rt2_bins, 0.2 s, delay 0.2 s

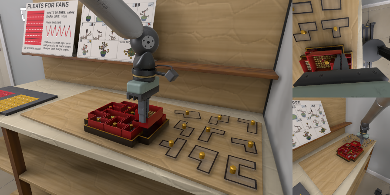R 473 -330 94, 0 0 -100, -100 9 0, 2. Base. Camera -8 -549 346, 86 38 -33, 41 -91 1

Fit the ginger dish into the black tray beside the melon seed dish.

0 128 128 117 127 128 128 255 128 128 128
